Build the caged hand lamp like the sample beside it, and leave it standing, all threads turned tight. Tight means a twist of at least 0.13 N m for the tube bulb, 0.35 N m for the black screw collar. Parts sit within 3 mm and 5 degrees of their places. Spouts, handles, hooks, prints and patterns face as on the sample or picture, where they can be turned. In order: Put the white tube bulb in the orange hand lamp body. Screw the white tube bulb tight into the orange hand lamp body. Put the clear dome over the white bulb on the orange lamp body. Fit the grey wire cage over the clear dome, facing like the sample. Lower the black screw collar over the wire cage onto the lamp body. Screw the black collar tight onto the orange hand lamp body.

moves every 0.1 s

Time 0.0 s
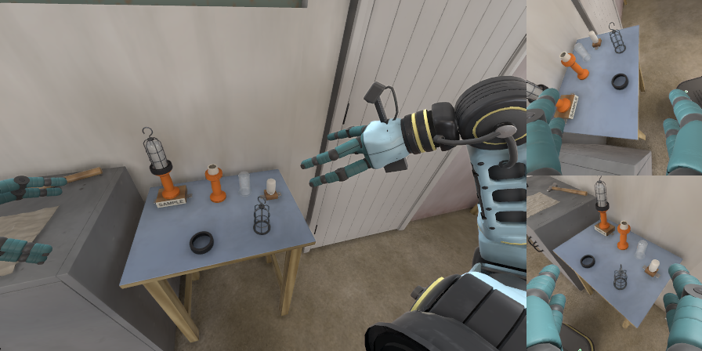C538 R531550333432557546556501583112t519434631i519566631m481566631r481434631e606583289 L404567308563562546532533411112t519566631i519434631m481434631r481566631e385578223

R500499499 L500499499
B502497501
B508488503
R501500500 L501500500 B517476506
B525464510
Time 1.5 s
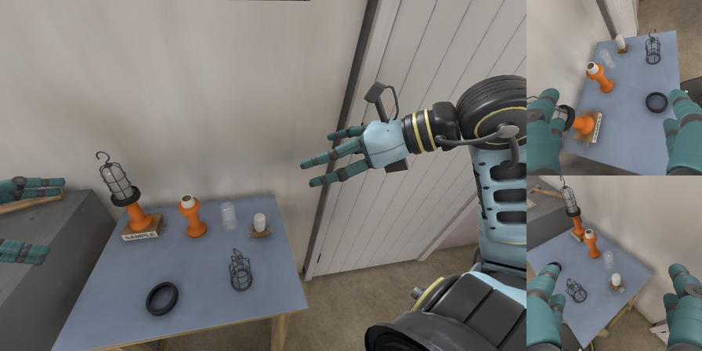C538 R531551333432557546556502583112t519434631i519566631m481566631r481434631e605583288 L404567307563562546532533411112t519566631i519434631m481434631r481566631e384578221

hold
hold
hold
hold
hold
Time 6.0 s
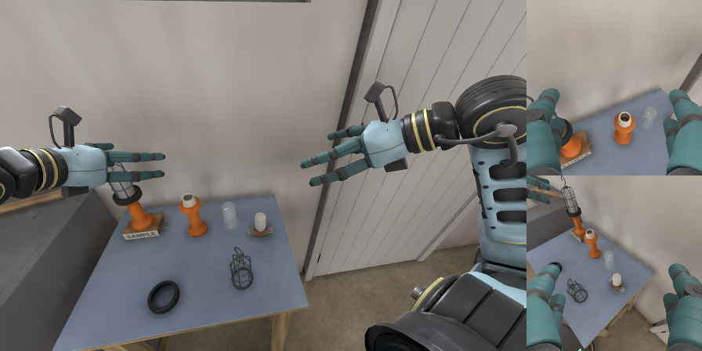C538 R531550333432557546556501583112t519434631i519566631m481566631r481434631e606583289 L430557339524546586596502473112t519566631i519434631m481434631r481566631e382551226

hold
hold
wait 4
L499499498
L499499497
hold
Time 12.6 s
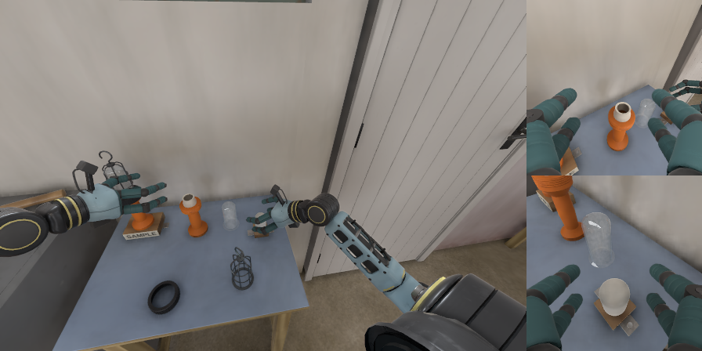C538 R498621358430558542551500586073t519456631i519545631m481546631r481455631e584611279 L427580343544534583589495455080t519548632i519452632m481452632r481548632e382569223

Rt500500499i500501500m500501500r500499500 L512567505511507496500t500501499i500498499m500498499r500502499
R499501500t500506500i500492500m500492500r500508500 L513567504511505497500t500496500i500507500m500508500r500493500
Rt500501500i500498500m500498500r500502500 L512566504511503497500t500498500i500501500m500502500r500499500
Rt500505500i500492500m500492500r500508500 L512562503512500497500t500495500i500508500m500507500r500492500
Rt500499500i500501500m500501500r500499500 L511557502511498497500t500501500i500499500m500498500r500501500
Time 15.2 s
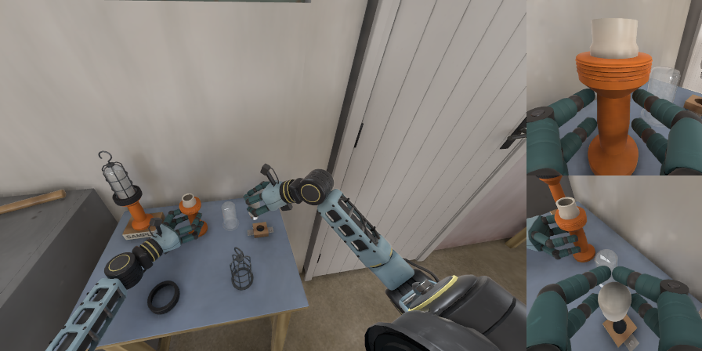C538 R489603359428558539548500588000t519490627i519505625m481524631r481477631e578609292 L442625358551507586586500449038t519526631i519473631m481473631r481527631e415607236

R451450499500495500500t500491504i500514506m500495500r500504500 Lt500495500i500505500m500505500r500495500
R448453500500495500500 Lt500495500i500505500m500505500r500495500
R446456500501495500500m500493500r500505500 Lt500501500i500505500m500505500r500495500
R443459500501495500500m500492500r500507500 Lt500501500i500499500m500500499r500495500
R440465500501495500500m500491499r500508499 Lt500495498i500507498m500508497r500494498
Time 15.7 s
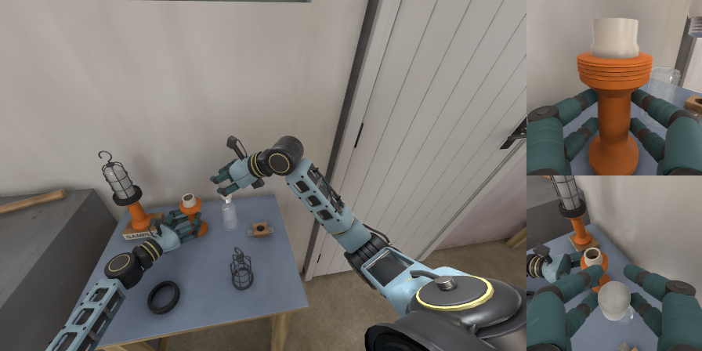C538 R471586359427558535543500590020t519481631i519518631m481524632r481476632e559602310 L442625358551507586586500449031t519524631i519477631m481476632r481523631e415607235

R438472500500495501500m500491499r500509499 Lt500489497i500514495m500515495r500486495
R439485501500495501500m500490498r500510498 Lt500485495i500521492m500522492r500480492
R444496501501495501500m500489497r500511497 Li500520493m500521493
R456504501501496501500r500512497 Lt500487496
R469506500m500488496r500513496
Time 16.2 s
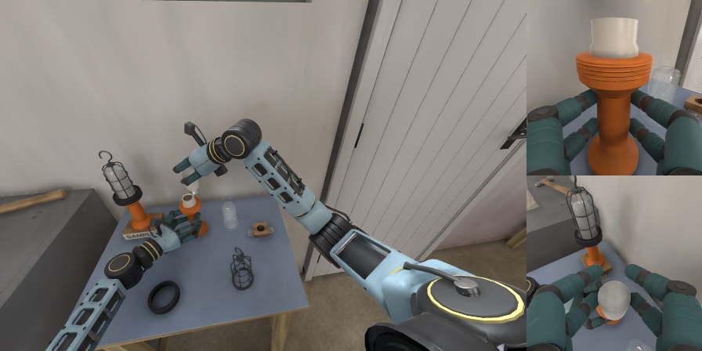C538 R446578360424558530536500593022t519481631i519519631m481523633r481476632e540594316 L442625358551507586586500449028t519521630i519478631m481478631r481521631e416607235

R483505499m500487496
Rr500514496
Rm500486495r500515496
Rm500485495r500515495
Rm500484495r500516495
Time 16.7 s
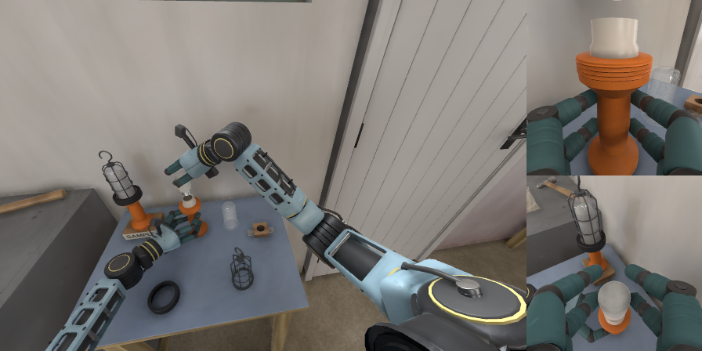C538 R441580360424558529535500593022t519481631i519519631m481523632r481477632e537594315 L442625358551507586586500449028t519521630i519478631m481478631r481521631e416607235

Rm500484494r500517494
R500502499m500483494
R500507499500499501500m500482494r500518494
R500512500m500481494r500518494
R500515500m500481493r500519493
R500515499m500480493r500520493
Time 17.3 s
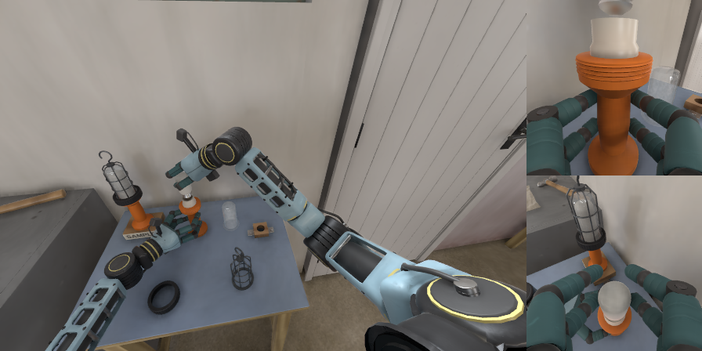C538 R441583360423557528535500594022t519481631i519519631m481523632r481477632e538596314 L442625358551507586586500449028t519521630i519478631m481478631r481521631e416607235

R500515499500501500500m500479493
R500512498500504500500m500479492r500521492
R500508499500509500500m500478492
R500504498500515500500m500477492r500522492
R500503499500520500500
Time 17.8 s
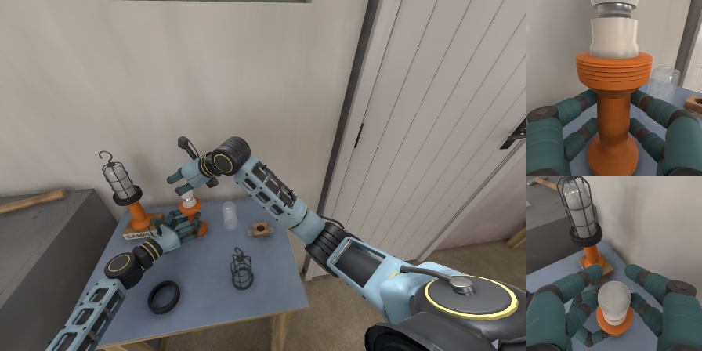C538 R441587360425557534542500591022t519481631i519519631m481523632r481477632e539599312 L442625358551508586586500449028t519521630i519478631m481477631r481521631e416607236

R500503499500522500500m500476491r500523491
R500503499500523500500r500524491
R500503499500521500500m500475491r500525491e488502495
R500503500500517500500m500474490
R500502500500512500500r500526490
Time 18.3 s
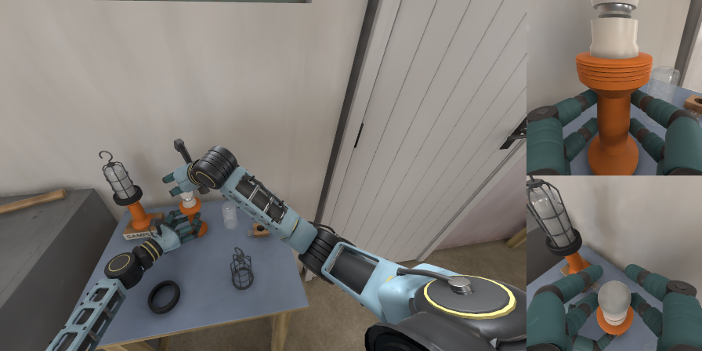C538 R441587360438556554566501575022t519481631i519519631m481523632r481477632e534600310 L442625358551507586586500449028t519521630i519478631m481477631r481521631e416607236

Rm500473489
Rr500527490
Rm500472489r500527489
Rr500528489
Rm500471488
R500503500500502499500m500470488r500529488
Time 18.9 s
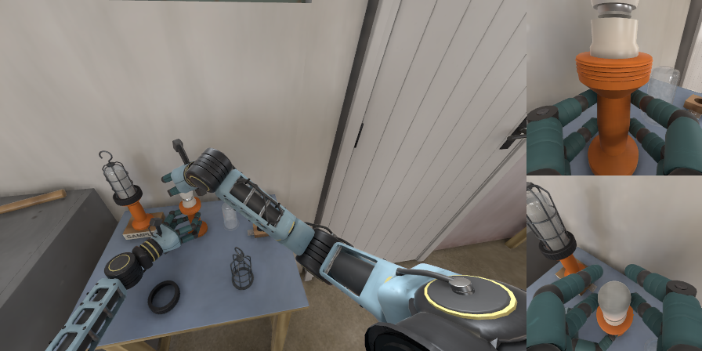C538 R441587360441556558570501571022t519481631i519519631m481523632r481477632e533600310 L442625358551507586586500449028t519521630i519478631m481477631r481521631e416607236

R500502500500508499500
R500502500500516499500m500469487r500530488
R500502500499521500500r500531487
R500502499500524500500m500468486
R500502500500525500500r500532487
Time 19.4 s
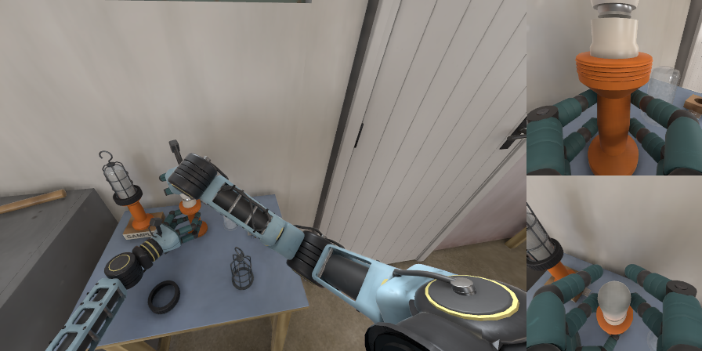C538 R441587361455557569584501554022t519481631i519519631m481523632r481477632e528599308 L442625358551507586586500449028t519521630i519478631m481477631r481521631e416607236

R500501500500525500500m500467485r500532486
R500499500500519500500r500533486
R500497499500513500500m500466485
R501496500r500534485
Rm500465484
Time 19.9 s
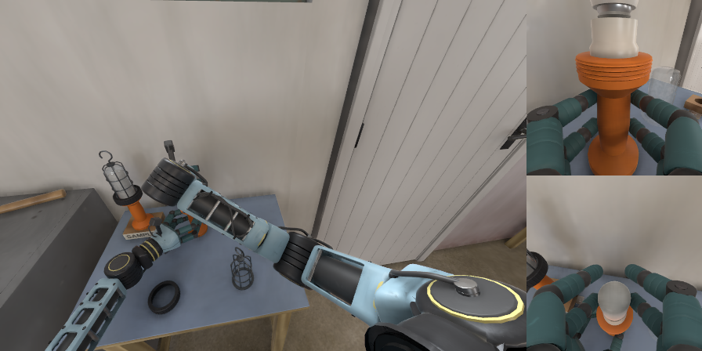C538 R442586361471557577594500535022t519481631i519519631m481523632r481477632e520597305 L442625358551507586586500449028t519521630i519478631m481478631r481521631e416607235

Rr500535484 L501500499
Rm500464483
Rr500536483
Rm500463482
Rt500491500i500505500m500506500r500494500
hold
Rt500491500i500505500
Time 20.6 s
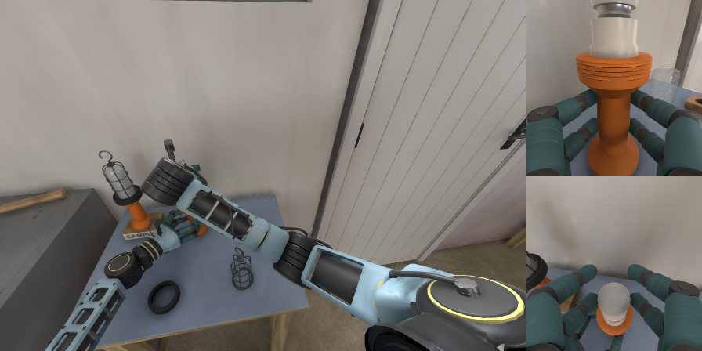C538 R442586361471557577594500535033t519473631i519523631m481526632r481473632e520597305 L442625358551507586586500449028t519521630i519478631m481477631r481521631e416607235

Rt500494500i500506500m500506500r500494500
Ri500506500m500505500r500495500
Ri500506500r500497499
Ri500505500m500502499
hold
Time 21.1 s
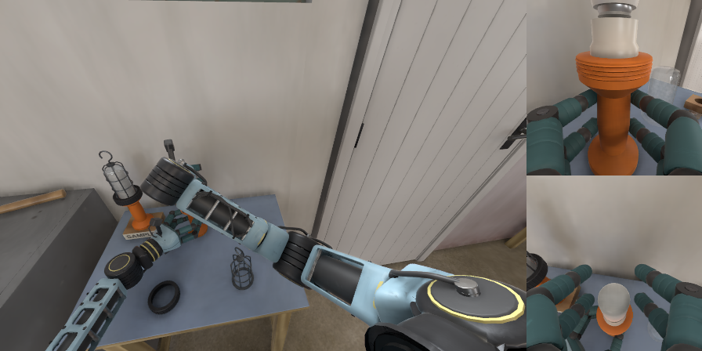C538 R442586361471557577594500535045t519469631i519530631m481531631r481469631e520597305 L442625358551507586586500449028t519521630i519478631m481477631r481521631e416607236

hold
hold
R505502501507500502500t500503500i500496500m500496500r500504500 Lt500480492i500531486m500532485r500470487
R510504505512500504500t500509498i500486497m500486497r500514497e522512502 Lt500470485i500544473m500545471r500457473
R511505518512500505500t500504499i500494499m500494499r500506499e524509505 Lt500469483i500545471m500546469r500456471
R508503530508500503500t500510497i500485496m500485496r500516496
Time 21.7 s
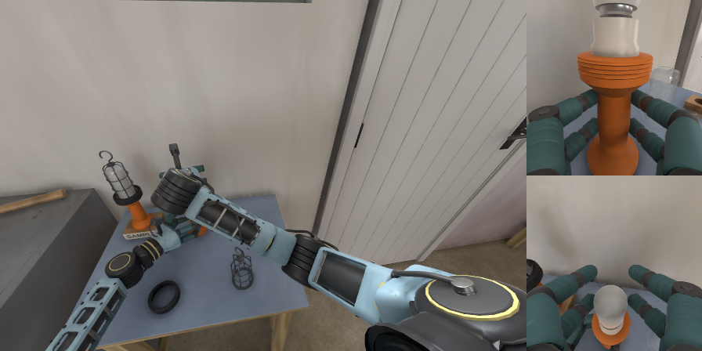C538 R444586364469548582594501535031t519475630i519523630m481523630r481472630e524600306 L442625359551508586586500449026t519521630i519479630m481478631r481520630e416607236

R496502525504499501500t500497501i500506501m500505501r500499501
R482501511502498500500
R471500495501497500500
R470499486501496500500i500505501r500498501
R488499478501495500500r500499500
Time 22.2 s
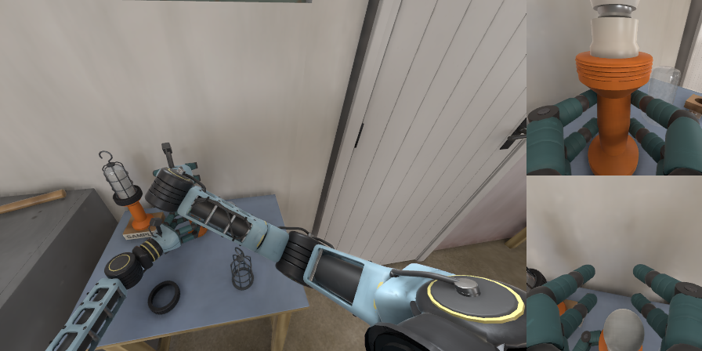C538 R436587366466546582593500538039t519472631i519528631m481528631r481472631e521597306 L442625358551507586586500449026t519521630i519479630m481478631r481521630e416607236

R509499471500493500500e516513497
R520500466500493501500e524517497
R521500466500492501500m500499500
R525500481500493500500
R530500500500493500500m500496500
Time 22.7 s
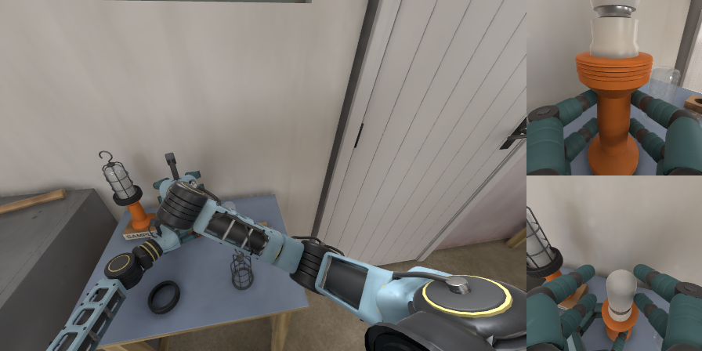C538 R441587355458545579589501546040t519472631i519528631m481530631r481471631e529603305 L442625358551507586586500449026t519521630i519479630m481478631r481520630e416607236

R519500517500493500500
R502500526500493500500m500499500
R490500535500493500500e500487514
R486500539500493500500
R483500527500494500500r500504500
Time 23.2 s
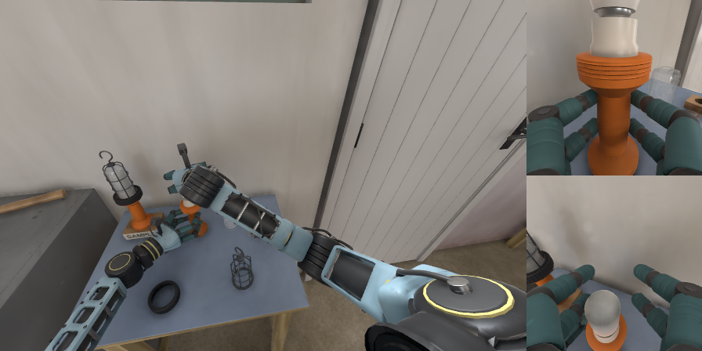C538 R442587367450545574583500556040t519472631i519528631m481528631r481467631e534601308 L442625359551508586586500449026t519520630i519478631m481478631r481520630e416607236

R478500506500495500500r500506499
R473499488500496500500r500507499
R473499479500496500500r500504500
R493499476501495500500r500501500
R516500474501494500500r500499500e521510498
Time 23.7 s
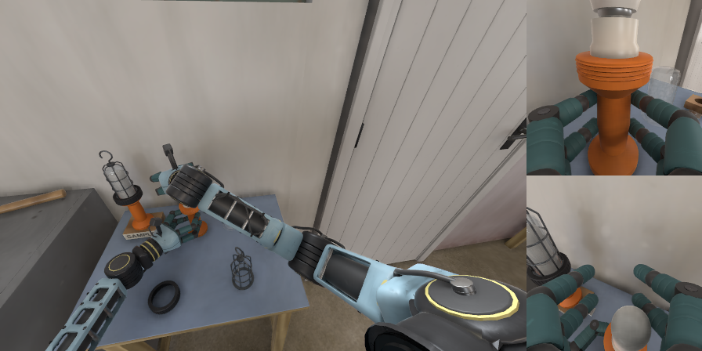C538 R435587363446545571579500561040t519472631i519528631m481529631r481473631e529600308 L442625358551507586586500449026t519521630i519479631m481478631r481520630e416607236

R528500471500493500500
R528500471500493500500
R528500488499493500500
R528501507499493500500m500496499
R514500521500493500500
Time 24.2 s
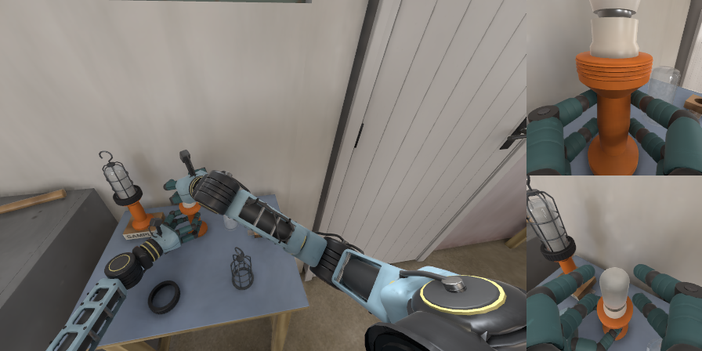C538 R446588357439545565573500568040t519472631i519528631m481529631r481472631e541604307 L442625358551507586586500449026t519521630i519479631m481478631r481520630e416607236

R495500525500493500500m500499500
R481499531500493500500e491484514 Lt500470485r500457472
R477500535500493500500
R477500522500494500500
R478500501501495500500r500505500
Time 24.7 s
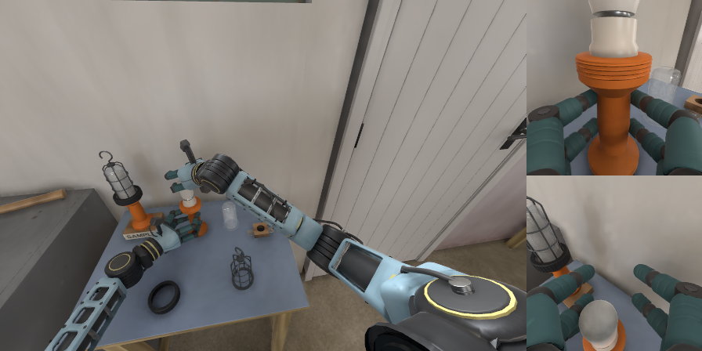C538 R439588368433546558566501575040t519472631i519528631m481528631r481469631e540599312 L442625358551508586586500449026t519520630i519478631m481478631r481520630e416607236

R477499481501496500500r500505500
R479499473501496500500
R499499475500495500500r500501500
R521500479500494500500r500499500
R533500478500493500500r500499500e536509499
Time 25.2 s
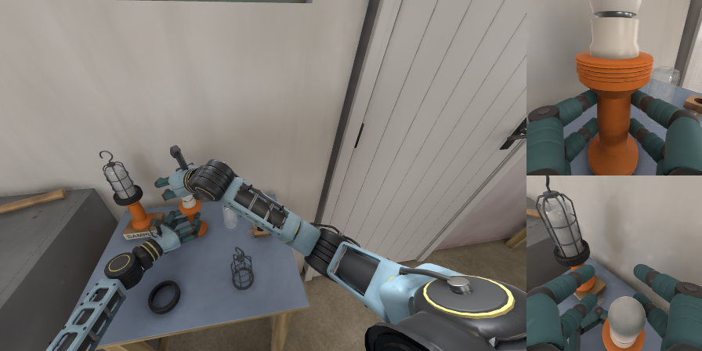C538 R437588359429545554561500580040t519472631i519528631m481530632r481472631e538601310 L442625358551507586586500449026t519521630i519479631m481478631r481520630e416607236

R534500479500493501500
R530501494500493500500m500497499
R525501514500493500500
R508500524500493500500
R489499523499493500500
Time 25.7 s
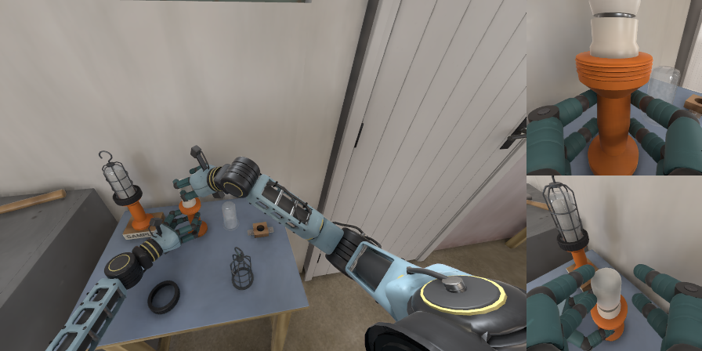C538 R446588360424545547552500585040t519472631i519528631m481528631r481471631e551601311 L442625358551507586586500449026t519520630i519478631m481478631r481520630e415607236

R474499525500493500500
R469499527500493500500
R472500514501494500500r500504500 Li500546469m500546468
R477499494501495500500r500506500
R481499476501496500500r500506499
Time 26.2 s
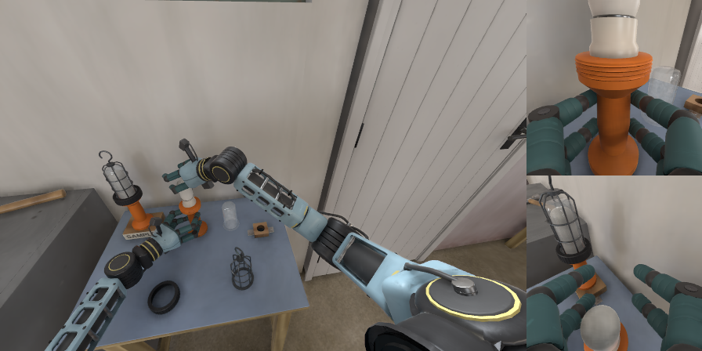C538 R436588366420545540545500589040t519472631i519528631m481528631r481470631e543597314 L442625358551508586586500449026t519520630i519478631m481478631r481520630e416607236

R486499469500496500500r500503500e495503497
R505500476500495500500r500501500
R525500484500494500500r500499500
R537500486
R537500486
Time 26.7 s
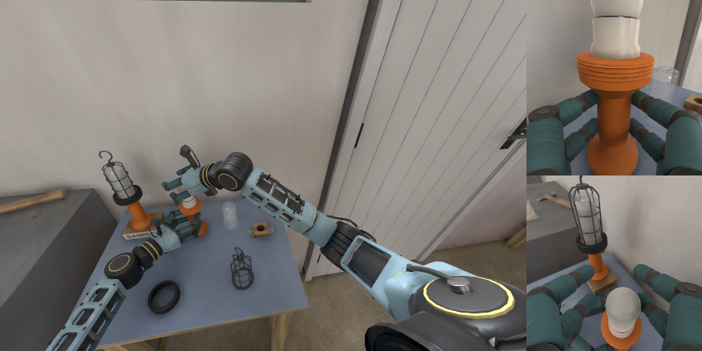C538 R439588357418545535539500592040t519472631i519528631m481531631r481472631e548598314 L442625358551507586586500448026t519521630i519479630m481478631r481520630e416607235

R531500500 Li500544470
R522502517500499501500m500495499
R506513518502498506500m500497500
R492524507504496511500m500499500
R488523497504497511500
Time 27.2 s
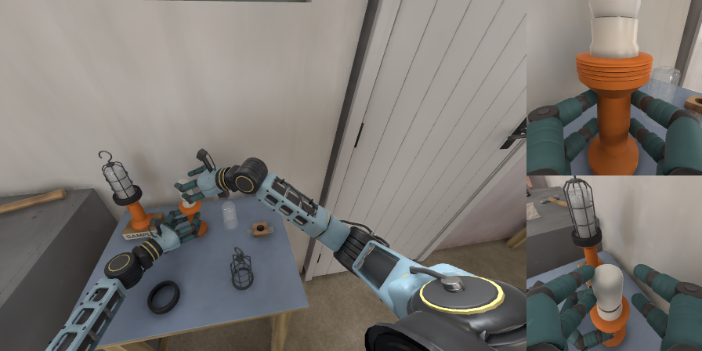C538 R445592360414538533536500593040t519472631i519528631m481528631r481472631e555601311 L442625358551507586586500449026t519521630i519479630m481478631r481521630e415607235

hold
hold
hold
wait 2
R500499499500501500500t500505500i500495500m500495500r500505500
R500500498500504500500
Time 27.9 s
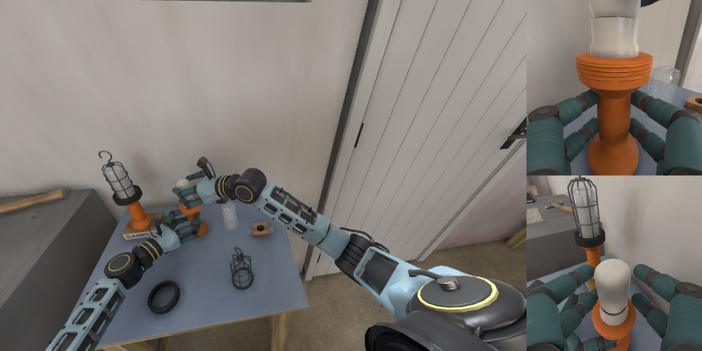C538 R444595359412534533535500594039t519473631i519528631m481527631r481472631e556603309 L442625358551507586586500449026t519521630i519479630m481478631r481521630e416607236

R499500497500510500500
R499500497500517500500t500499500i500496500m500495500r500505500
R498500497501522500500i500496500m500500501r500499500
R498499497501525500500t500508498i500489497m500489497r500511497
R498499497500526500500t500517495i500478492m500477491r500523492e469517475
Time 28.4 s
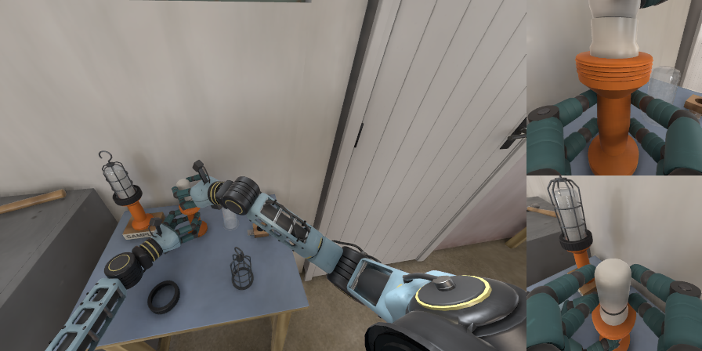C538 R443595359421534551554500584031t519475631i519523631m481523631r481475631e549609302 L442625358551507586586500449026t519521630i519479630m481478631r481521630e415607236

R498499497500526500500t500523491i500469485m500468484r500533485
R498499497500526501500t500521492m500469485
R499499497501524501500t500520492r500531486
R499498498501518501500
Rm500470486
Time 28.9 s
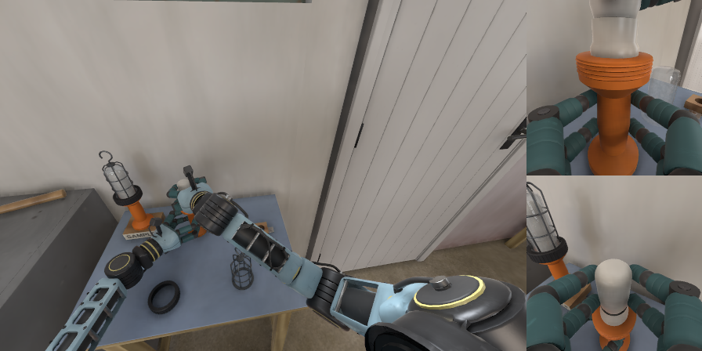C538 R443595359442535574579500562027t519478630i519521630m481521631r481477630e537614293 L442625358551507586586500449026t519521630i519479630m481478631r481520630e416607236

hold
Lt500470486
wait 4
R501498499
R501497499
hold
hold
R500498499500508500500
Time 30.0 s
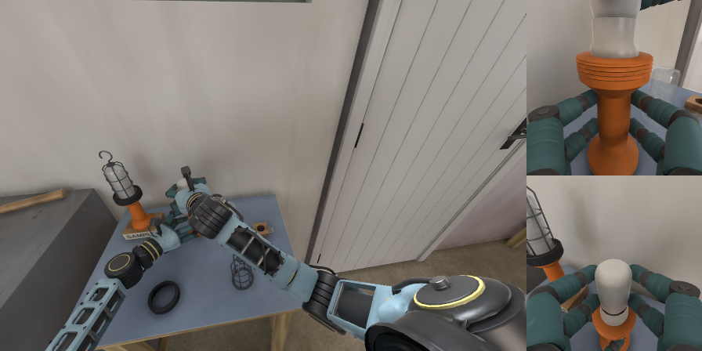C538 R443595358445535576581500559027t519478630i519521630m481521631r481477630e535614292 L442625358551507586586500449026t519521630i519479630m481478631r481520630e416607236

R499498499500516500500
R498498498501522501500
R498498497501523501500e469494489
R499498497501517501500
R500498498501510500500
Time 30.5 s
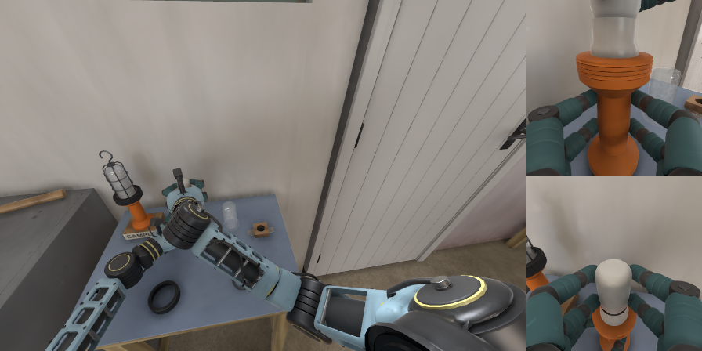C538 R443595358465535587593501538027t519478630i519521630m481521631r481477630e526613288 L442625358551507586586500449026t519521630i519479630m481478631r481520630e416607236

R501498499
hold
hold
hold
Re502499505
Re506496513
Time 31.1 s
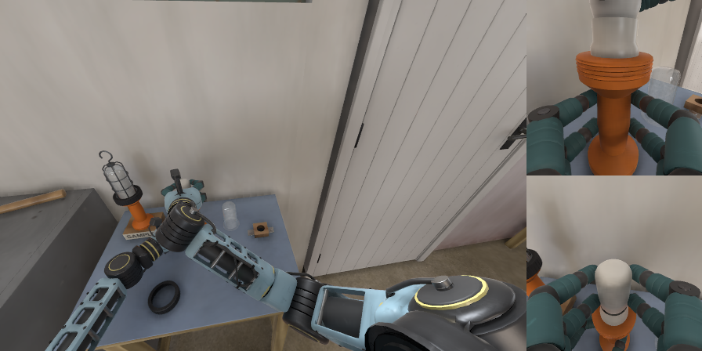C538 R443595358468535588594500534027t519478630i519521630m481521631r481477630e525612288 L442625358551507586586500449026t519521630i519479630m481478631r481520630e416607236

R501498500501501501500e508493520
R500498500501507501500e499491516
R500498500501514501500
R498498499501520500500
R498498498501523500500
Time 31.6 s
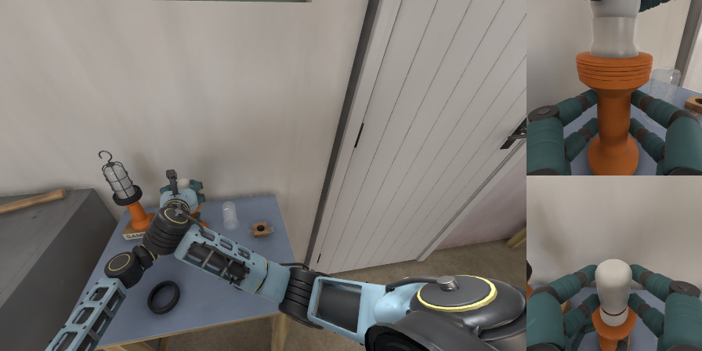C538 R443595358481535592598500520027t519478630i519521631m481521631r481477630e522609292 L442625358551507586586500449026t519521630i519479631m481478631r481520630e416607236

R498498498501519500500
hold
R501498499
hold
hold
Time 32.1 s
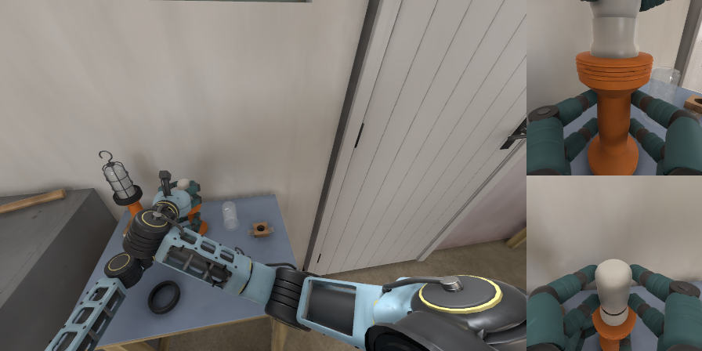C538 R443595358493535593600500507027t519478630i519521631m481521631r481478630e515606290 L442625358552507585586500448026t519521630i519479630m481478631r481520630e416607236

hold
R500498500501508500500
R499498500501515500500e480482503
R499498499501515500500
hold
Lt500471487i501545469m501546467
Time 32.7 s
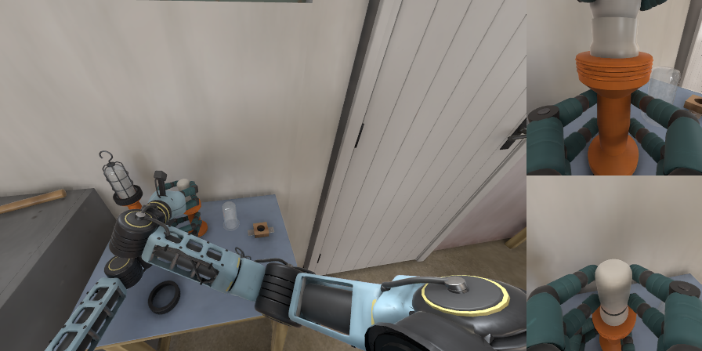C538 R442595358505535594600500495027t519478630i519521631m481522631r481478630e510601291 L442625358552507585586500448026t519521630i519479630m481478631r481520630e416607236

hold
hold
hold
R502498500501499501500t500510497i500484494m500484495r500516495
R502498500501498501500t500500501i500501500m500500499r500499500
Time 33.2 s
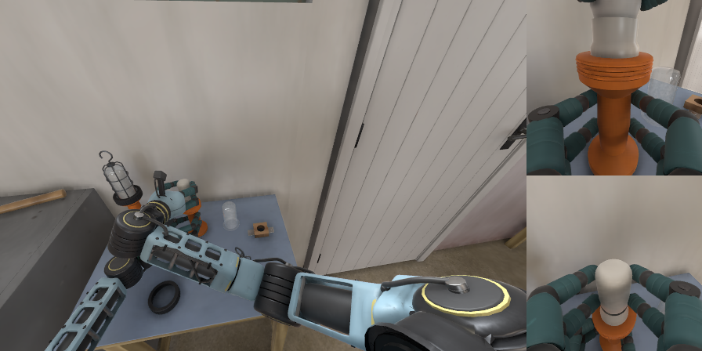C538 R442595358505535594600500495028t519478630i519522631m481522631r481477630e510601291 L442625358552507585586500448026t519521630i519479630m481478630r481521630e416607236

R502498500501497500500t500498500i500502500m500502500r500498500
R502498499501496500500t500496500i500504500m500504500r500496500
R502498499501495500500t500489500i500511500m500511500r500490500
R502499499500495500500t500482500i500517500m500519500r500481500
R502500500500494500500t500486500i500514500m500515500r500485500
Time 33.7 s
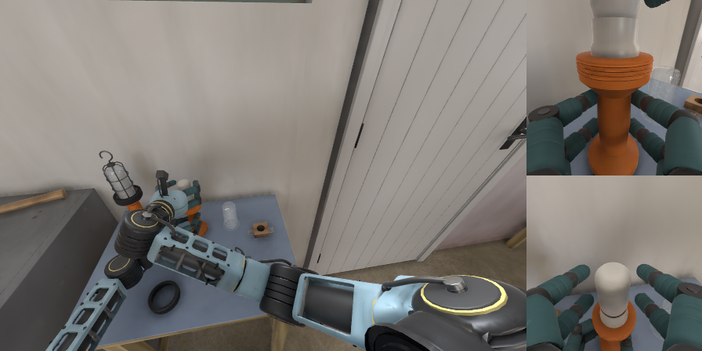C538 R443595358499534594600500501055t519463631i519534631m481535631r481465631e513603291 L442625358551507586586500449026t519521630i519479630m481479630r481521630e416607236

R502501500500493500500t500493500m500509500r500491500
R502501500500488500500
R503500500500484500500
R503500500500479500500e531513509
R504499501500476500500
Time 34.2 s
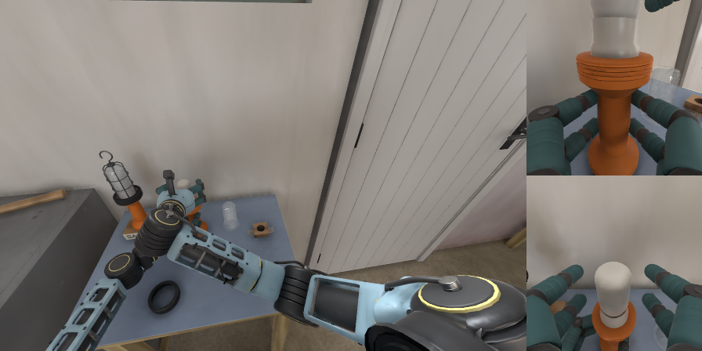C538 R443595358481534592598500520064t519460631i519540631m481540631r481460631e520607292 L442625358551507586586500449026t519521630i519479630m481479630r481521630e416607236

R504500501500475500500
R504499501500474500500
R504499500500474500500
R503499500500474501500e539502515
R503499501500474501500
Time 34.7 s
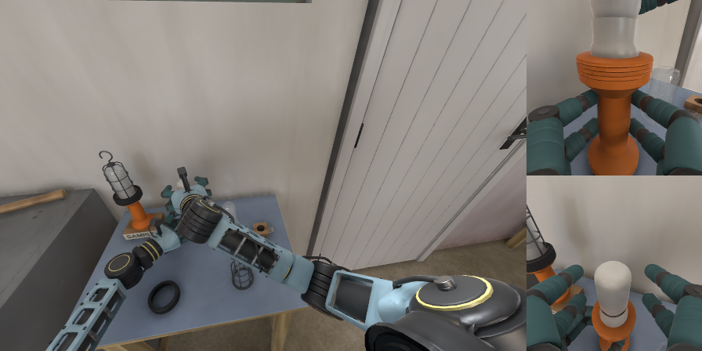C538 R443595359450535579584500554064t519460631i519540631m481540631r481460631e535611297 L442625358551507586586500449026t519521630i519479630m481479630r481521630e416607236

R503499501500474501500
R503499502501474500500
R503499502500474500500
R503499502500474500500
R503499502500474500500
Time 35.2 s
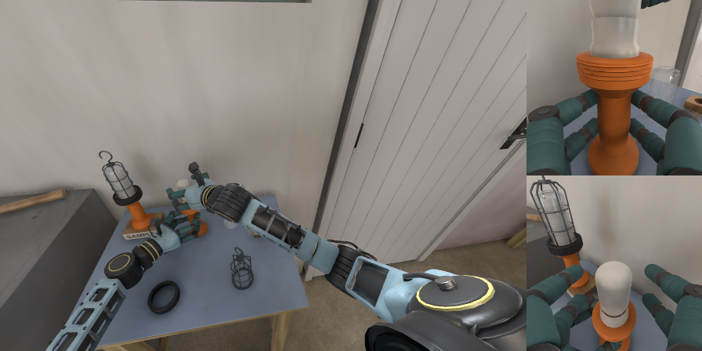C538 R443595359425534556560500580064t519460631i519540631m481540631r481459631e549608304 L442625358551507586586500449026t519521630i519479630m481479630r481521630e416607236

R503500502500475500500e531474525
R503499502500477501500
R502499502500482501500
R502499502499487500500
hold
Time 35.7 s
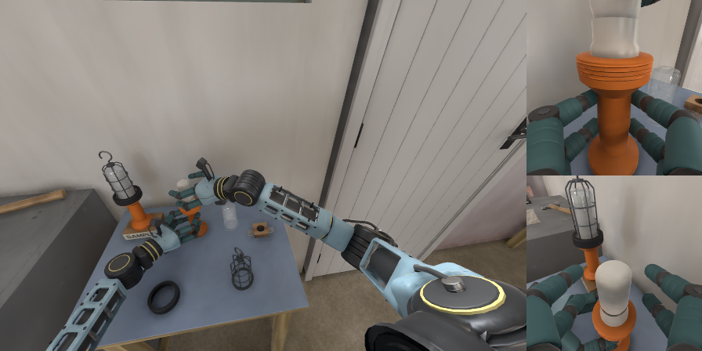C538 R443595359413534536538500593064t519460631i519540631m481540631r481459631e559599312 L442625358551507586586500449026t519521630i519479630m481479630r481521630e416607235

R501499500500497500500
R501500499500499500500
R500500499
hold
hold
Rt500512500i500488500m500488500r500512500
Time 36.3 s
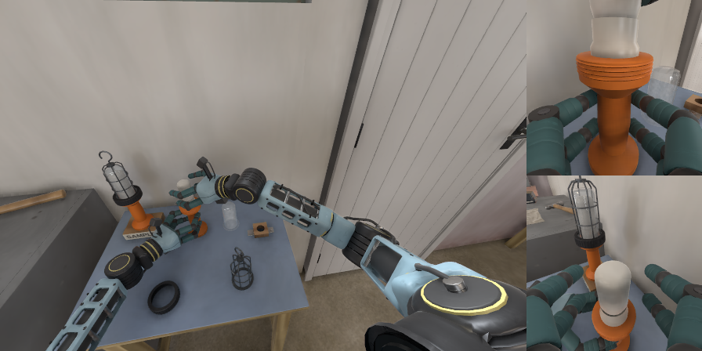C538 R443595359412534533535500594063t519460631i519540631m481540631r481460631e560598313 L442625358551507586586500449026t519521630i519479630m481479630r481521630e416607236

hold
Rt500512500i500488500m500488500r500512500
Rt500512500i500488500m500488500r500512500
Rt500507500i500489500m500489500r500511500
R500499499500501500500t500505499i500491498m500491498r500508499
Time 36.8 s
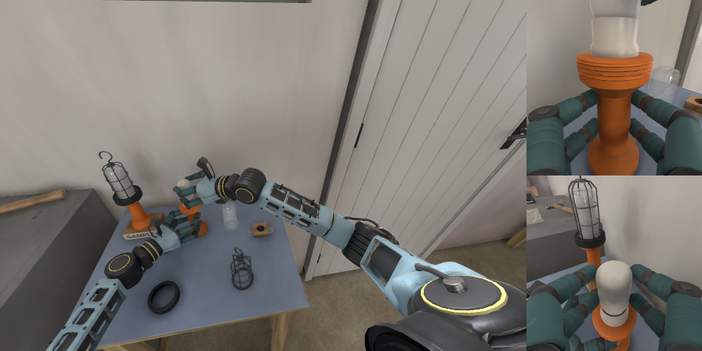C538 R443595359412534533535500594031t519476631i519523631m481524631r481476631e560598313 L442625358551507586586500449026t519521630i519479630m481479630r481521630e416607236

R501499499500502500500t500511496i500483494m500483494r500517495
R500500499500504500500t500519492i500473488m500473488r500527488
R500500498500510500500t500520492i500472487m500472487r500529487
R499500497500516500500
R499500497500522500500t500517493m500472487
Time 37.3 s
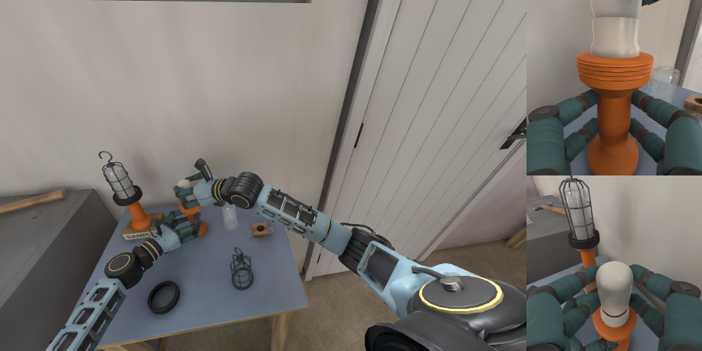C538 R443595359415534540543500590027t519479630i519522630m481523631r481478630e558601311 L442625358551508585586500449026t519521630i519479630m481479630r481521630e416607236

R499499498500525500500m500471487
R499499498500526501500t500517494i500472487r500526489e469522478
R499499498500527501500 Lt499471487i501545469m501546467r501457473
R499499498501527501500t500515495i500470486m500468485r500524491
R499499498500526501500 L499500499500498500500i501545468m501546466r501458474
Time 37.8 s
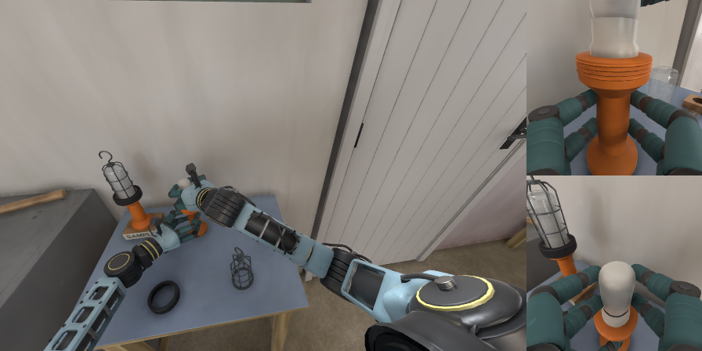C538 R443595359435535567572500570026t518481628i519524632m481525632r481481628e546609303 L442625358553508585585500447026t518520630i519478631m481477631r481519630e415606236

R500499499500520501500m500466484r500521493 L499500499
R500499499500513501500 Li501546467m501548465r501460476
R501499500
Lt501474489i501547466m501548465r501461477
hold
Rt500512497m500466483r500519494
